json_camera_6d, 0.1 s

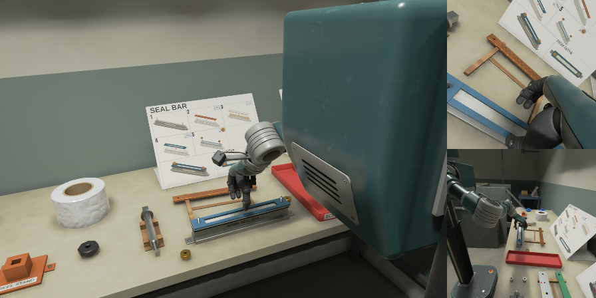R 45 137 833, 4 93 35, -36 -32 88, 49, tips 15 15 124, 23 79 126, 6 79 125, -10 40 66, -21 39 60. Camera 526, -5 -93 -37
{"arm": {"position": [0.045, 0.137, 0.833], "rotation": [-0.933, 0.160, -0.322, -0.357, -0.319, 0.878], "gripper": 0.049, "thumb": [0.015, 0.015, 0.124], "index": [0.023, 0.079, 0.126], "middle": [0.006, 0.079, 0.125], "ring": [-0.010, 0.040, 0.066], "little": [-0.021, 0.039, 0.060]}}

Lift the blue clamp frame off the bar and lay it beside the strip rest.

{"arm": {"position": [0.046, 0.142, 0.834], "rotation": [-0.933, 0.160, -0.322, -0.358, -0.320, 0.877], "gripper": 0.049, "thumb": [0.015, 0.015, 0.124], "index": [0.023, 0.079, 0.126], "middle": [0.006, 0.079, 0.125], "ring": [-0.010, 0.040, 0.066], "little": [-0.021, 0.039, 0.060]}}
